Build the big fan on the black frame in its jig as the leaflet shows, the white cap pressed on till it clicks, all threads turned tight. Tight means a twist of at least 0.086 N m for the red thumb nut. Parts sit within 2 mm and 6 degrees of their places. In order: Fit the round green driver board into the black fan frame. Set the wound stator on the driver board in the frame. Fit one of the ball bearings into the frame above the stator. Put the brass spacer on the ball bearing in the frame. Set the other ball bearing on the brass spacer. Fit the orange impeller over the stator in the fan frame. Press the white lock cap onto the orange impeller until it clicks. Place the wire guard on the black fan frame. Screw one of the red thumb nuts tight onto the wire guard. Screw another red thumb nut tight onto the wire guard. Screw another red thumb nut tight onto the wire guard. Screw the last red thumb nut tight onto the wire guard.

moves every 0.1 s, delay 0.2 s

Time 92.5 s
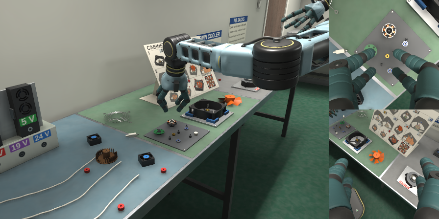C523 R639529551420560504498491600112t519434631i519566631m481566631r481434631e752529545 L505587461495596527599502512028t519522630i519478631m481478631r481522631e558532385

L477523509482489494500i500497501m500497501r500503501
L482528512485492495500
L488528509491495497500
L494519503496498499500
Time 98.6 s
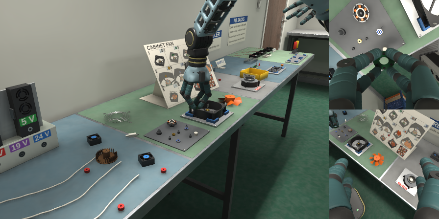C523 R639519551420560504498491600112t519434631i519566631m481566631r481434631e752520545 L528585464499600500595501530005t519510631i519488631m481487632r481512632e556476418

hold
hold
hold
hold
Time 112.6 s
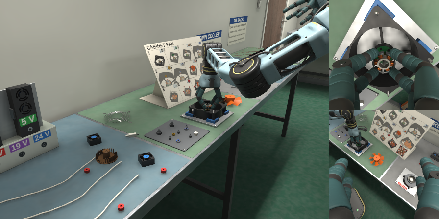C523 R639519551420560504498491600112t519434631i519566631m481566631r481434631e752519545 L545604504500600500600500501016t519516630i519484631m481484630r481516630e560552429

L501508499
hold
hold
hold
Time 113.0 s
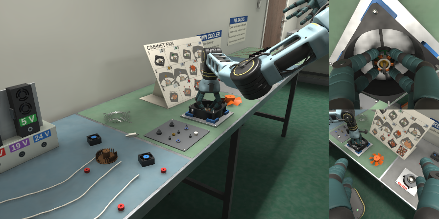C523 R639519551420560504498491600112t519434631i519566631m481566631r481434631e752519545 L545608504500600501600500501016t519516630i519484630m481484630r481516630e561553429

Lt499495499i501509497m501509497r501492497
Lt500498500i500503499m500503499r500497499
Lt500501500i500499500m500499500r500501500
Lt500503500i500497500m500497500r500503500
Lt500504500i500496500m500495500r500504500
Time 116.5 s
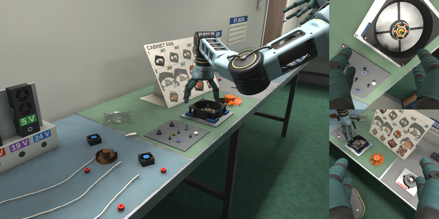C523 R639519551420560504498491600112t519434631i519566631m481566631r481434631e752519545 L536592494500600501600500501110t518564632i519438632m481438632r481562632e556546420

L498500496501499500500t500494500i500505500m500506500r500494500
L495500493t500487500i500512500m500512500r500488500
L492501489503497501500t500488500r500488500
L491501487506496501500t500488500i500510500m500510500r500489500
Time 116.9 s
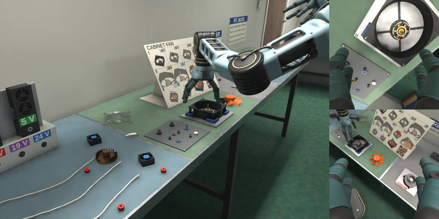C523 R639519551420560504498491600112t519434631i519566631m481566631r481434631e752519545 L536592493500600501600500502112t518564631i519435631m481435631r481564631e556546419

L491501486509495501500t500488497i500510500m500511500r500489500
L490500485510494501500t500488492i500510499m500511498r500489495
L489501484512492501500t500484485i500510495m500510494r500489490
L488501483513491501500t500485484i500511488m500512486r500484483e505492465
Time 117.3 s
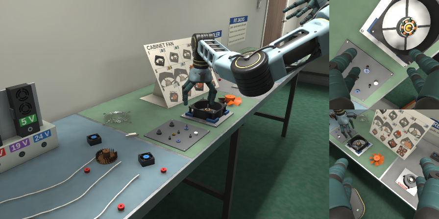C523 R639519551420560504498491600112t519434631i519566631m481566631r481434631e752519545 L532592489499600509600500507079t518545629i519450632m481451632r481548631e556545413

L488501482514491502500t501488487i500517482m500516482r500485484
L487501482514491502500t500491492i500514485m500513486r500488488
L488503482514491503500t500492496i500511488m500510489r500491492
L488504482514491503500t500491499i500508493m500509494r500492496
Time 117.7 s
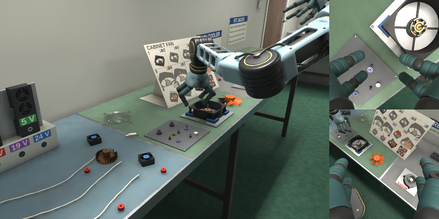C523 R639519551420560504498491600112t519434631i519566631m481566631r481434631e752520545 L528593484496597524599500517044t519527612i519467619m481467617r481530615e557542401

L488506483514491504500t500494499i500508495m500508496r500492497
L489508485514491504500t500496500i500509498m500509499r500493499e510484473
L491511486514491505500t500497499i500502498m500502498r500499498
L493514487513491505500t500499500i500504500m500504500r500497500
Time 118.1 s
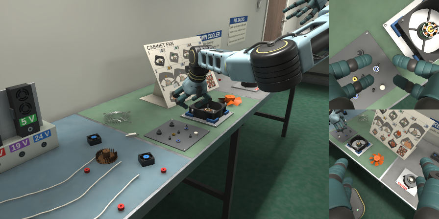C523 R639519551420560504498491600112t519434631i519566631m481566631r481434631e752520545 L523594479489591539596500528024t519518609i519477609m481478610r481521609e559534389

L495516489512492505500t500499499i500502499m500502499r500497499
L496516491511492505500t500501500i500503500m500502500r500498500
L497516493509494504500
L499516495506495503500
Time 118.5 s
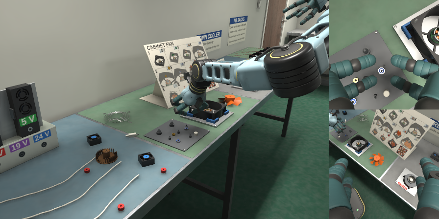C523 R639519551420560504498491600112t519434631i519566631m481566631r481434631e752520545 L520599475480584551593500538018t519516609i519482609m481482609r481517609e564534381

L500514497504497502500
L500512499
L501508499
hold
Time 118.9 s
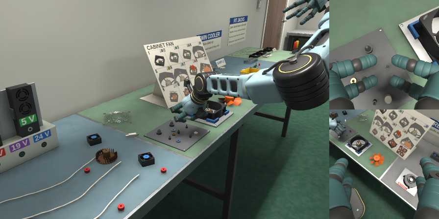C523 R639519551420560504498491600112t519434631i519566631m481566631r481434631e752520545 L519604474474579556590500543018t519517609i519483609m481482609r481517609e569540379

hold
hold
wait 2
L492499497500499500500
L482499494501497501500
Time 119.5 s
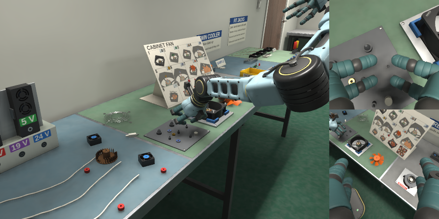C523 R639519551420560504498491600112t519434631i519566631m481566631r481434631e752520545 L519606474474579556590500543018t519517609i519483609m481482609r481517609e570541379

L471499491501494501500
L465499489502493501500
L466498490501493501500
L472498491501495501500
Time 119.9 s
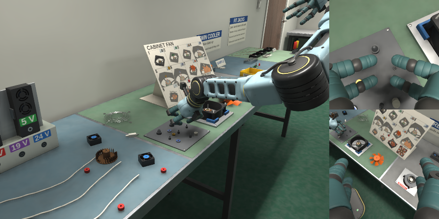C523 R639519551420560504498491600112t519434631i519566631m481566631r481434631e752520545 L514606472472578556589500546018t519517609i519483609m481483609r481517609e569541380

L483499494
hold
hold
hold
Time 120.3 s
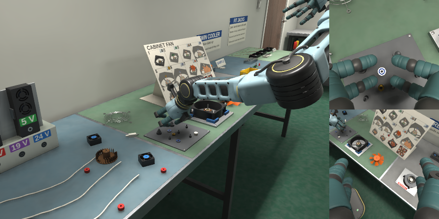C523 R639519551420560504498491600112t519434631i519566631m481566631r481434631e752520545 L503606469468577555586499551018t519517609i519483609m481483609r481517609e567540382

hold
hold
hold
L502499500
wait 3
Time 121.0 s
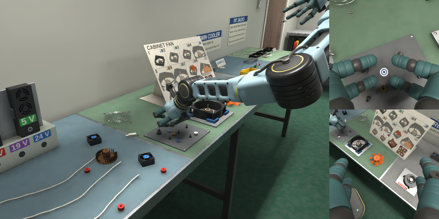C523 R639519551420560504498491600112t519434631i519566631m481566631r481434631e752520545 L503606469467577555586500551018t519517609i519483609m481483609r481517609e567541382

L499505503
L497511505
L497516505
L498516503
L500511501
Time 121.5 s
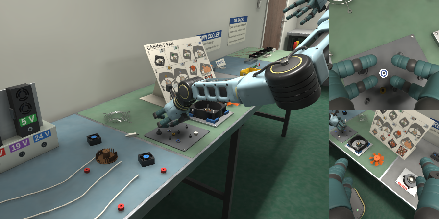C523 R639519551420560504498491600112t519434631i519566631m481566631r481434631e752520545 L502607470467577555586500551018t519517609i519483609m481483609r481517609e567542384

L501505500
hold
hold
hold
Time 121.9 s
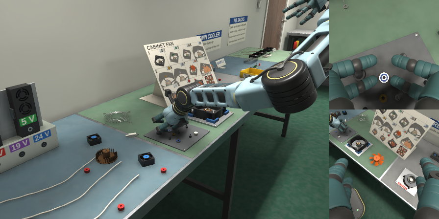C523 R639519551420560504498491600112t519434631i519566631m481566631r481434631e752520545 L501612471467577555586500551018t519517609i519483609m481483609r481517609e567545386

L501500499t500495500i500504500m500505500r500495500
L501500499500499500500
Lt500495500i500504500m500505500
L501499499500498500500t500495500i500504500m500505500r500495500
Lt500495500i500504500m500505500
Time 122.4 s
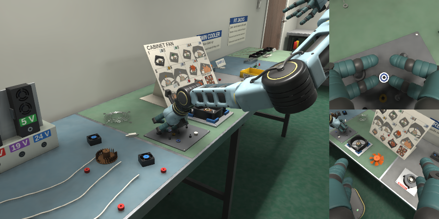C523 R639519551420560504498491600112t519434631i519566631m481566631r481434631e752520545 L502612471467577555586500552012t519514609i519485609m481486609r481514609e567545386

L501499499500498501500t500495500i500504500m500505500r500495500
Lt500495500i500504500m500499500r500501500
L501500500i500504500m500500499r500500499
L501500500i500504500r500500499
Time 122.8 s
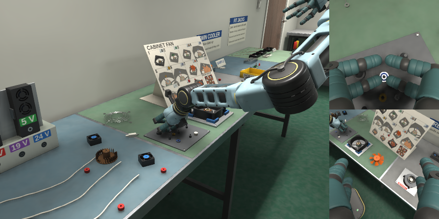C523 R639519551420560504498491600112t519434631i519566631m481566631r481434631e752520545 L502612471466577554585500553002t519508609i519490609m481489610r481511610e567545386

Li500500499m500502499r500498499
Lt500499498i500502498m500503498r500497498
L501497499
L501488500t500499499i500502499
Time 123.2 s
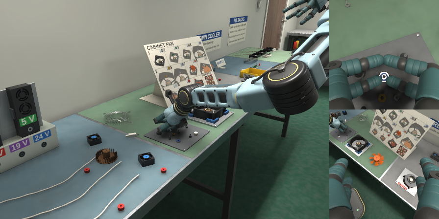C523 R639519551420560504498491600112t519434631i519566631m481566631r481434631e752520545 L502612471465577554584500554000t519505609i519492609m481489609r481511609e567545386

L503476501500501500500
L510463507500505500500
L519454516500509500500e493479493
L532458528500514500500
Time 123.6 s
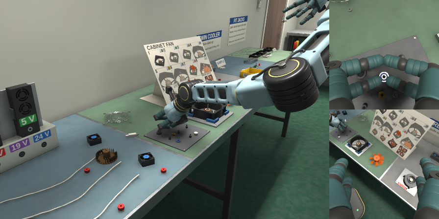C523 R639519551420560504498491600112t519434631i519566631m481566631r481434631e752520545 L502607471466577554585500553000t519505609i519492609m481489609r481511609e567543385

L542467537500517500500
L550480543500519500500
L553489546500520500500
L554496547500520500500
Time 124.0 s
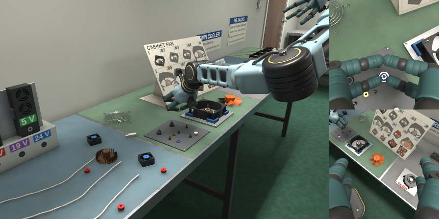C523 R639519551420560504498491600112t519434631i519566631m481566631r481434631e752520545 L513594481474577558592501539000t519505609i519492609m481489609r481511609e564537383

L554500548501520500500e498526526
L553504546501518499500e501531529
L549507543501516499500e504532531
L538512534501511500500r500497499
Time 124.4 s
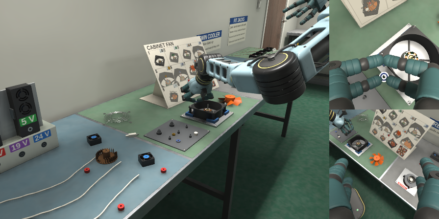C523 R639519551420560504498491600112t519434631i519566631m481566631r481434631e752520545 L531593497488577562598501517000t519505609i519492609m481489609r481511609e562541389

L527514523501507500500
L515511512
Lr500497498
hold
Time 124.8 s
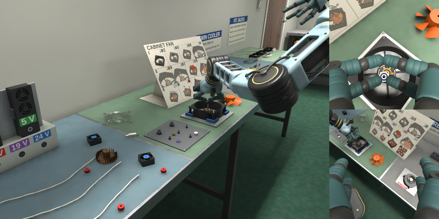C523 R639519552420560504498491600112t519434631i519566631m481566631r481434631e752519545 L544597509496577564600501505000t519505609i519492609m481489609r481511609e564550398

L501500499500500500500
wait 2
L500500499
L499501499
L499505498
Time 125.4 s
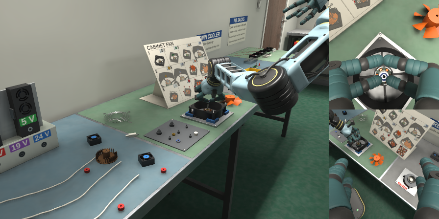C523 R639519551420560504498491600112t519434631i519566631m481566631r481434631e752519545 L545598509497577564600501504000t519505609i519492609m481489609r481511609e564552399

L500509499
L501513499
L501516499
L501515499
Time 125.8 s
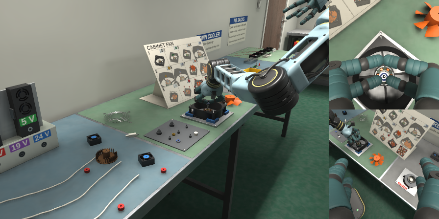C523 R639519551420560504498491600112t519434631i519566631m481566631r481434631e752519545 L545600509497577564600501504000t519505609i519492609m481489609r481511609e564552400

L501513499
L501508499
hold
hold
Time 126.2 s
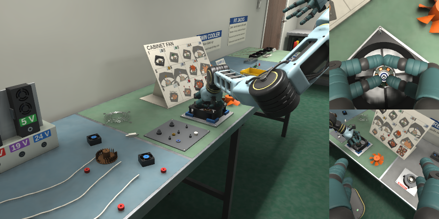C523 R639519551420560504498491600112t519434631i519566631m481566631r481434631e752519545 L545606509497577564600501504000t519505609i519492609m481489609r481511609e566554400

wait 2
L500500499t500500499i500500499m500502499r500498499
Lt500505500i500497500m500499499r500501499
Lt500509500i500494500m500497500r500504500
Lt500508501i500494501m500496500
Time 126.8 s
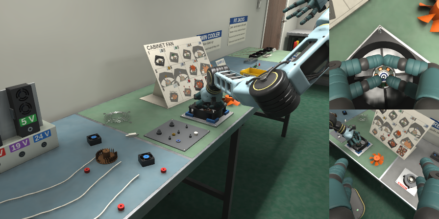C523 R640519551420560504498491600112t519434631i519566631m481566631r481434631e752519545 L545606509497577564600501504000t519506609i519492608m481489609r481511609e566554400

hold
Lt500502500r500502500
hold
Li500499500
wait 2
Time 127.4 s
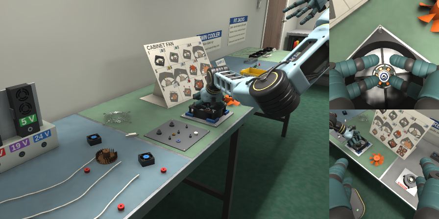C523 R639519551420560504498491600112t519434631i519566631m481566631r481434631e752519545 L545606509497577564600501504013t519515609i519485609m481485609r481515609e566554400

L501488499t500501500
L499476497
L489467485
L477467470
L466475456499501499500e490460468
L460483447e493457467
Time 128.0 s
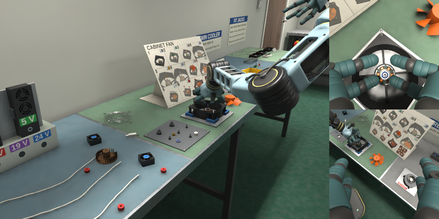C523 R639519551420560504498491600112t519434631i519566631m481566631r481434631e752519545 L544600508496577564600501505014t519516609i519485609m481485609r481515609e564551398

L456491443e498459469
L454496442e503470474
L454501442e509488480
L454507442499501501500
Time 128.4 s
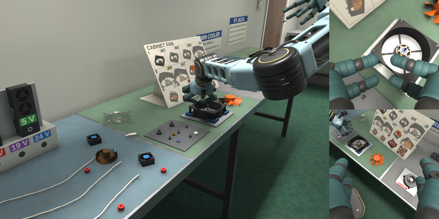C523 R639519551420560504498491600112t519434631i519566631m481566631r481434631e752520545 L531593491498577563600500504015t519516609i519485609m481485609r481515609e561536387

L458517446
L464527453
L476532467
L486531480
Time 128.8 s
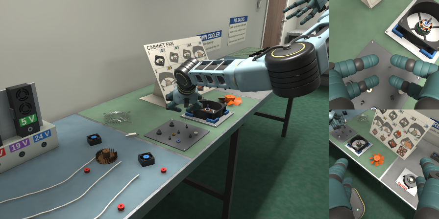C523 R639519551420560504498491600112t519434631i519566631m481566631r481434631e752520545 L515595472498578563600500503015t519516609i519485609m481485609r481515609e565535381

L495521491
L499510496
L501503498
hold
